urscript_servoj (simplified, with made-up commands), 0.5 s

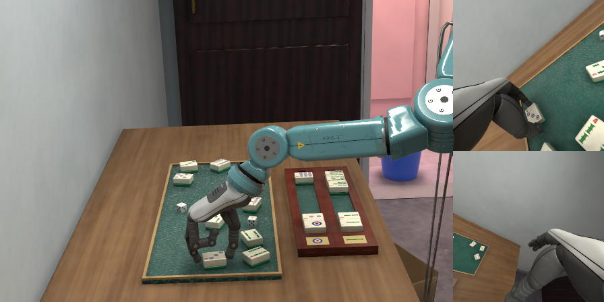R joints 124 -2 -59 66 68 -114 61, 469 24 1391, 0 0 -100, 100 0 0, 96, tips 15 -12 123, 21 106 124, 4 106 125. L joints 13 52 -5 73 38 -49 25, 473 585 833, 0 0 -100, -88 -48 0, 26, tips 15 -18 124, 15 -74 126, 6 -43 74. Torso joints 358. Base. Camera 33 1584 1424, 35 -87 -35, -93 -36 -5
right: servoj([2.1593, -0.0380, -1.0348, 1.1506, 1.1884, -1.9892, 1.0657])
right: rq_move(0)
right: set_thumb([0.015, -0.012, 0.123])
right: set_index([0.021, 0.106, 0.124])
right: set_middle([0.004, 0.106, 0.125])
left: servoj([0.2313, 0.9098, -0.0933, 1.2762, 0.6625, -0.8543, 0.4389])
left: rq_move(187)
left: set_thumb([0.015, -0.018, 0.124])
left: set_index([0.015, -0.074, 0.126])
left: set_middle([0.006, -0.043, 0.074])
set_torso([0.358])
set_base([0.000, 0.000, 0.0000])

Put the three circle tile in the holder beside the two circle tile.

right: servoj([2.1593, -0.0373, -1.0344, 1.1521, 1.1887, -1.9898, 1.0665])
left: servoj([0.1955, 0.9382, -0.0666, 1.3533, 0.6643, -0.8990, 0.4771])
left: rq_move(236)
left: set_thumb([0.015, -0.030, 0.123])
left: set_index([0.016, -0.062, 0.123])
left: set_middle([0.006, -0.043, 0.071])
set_base([0.000, 0.000, 0.0001])
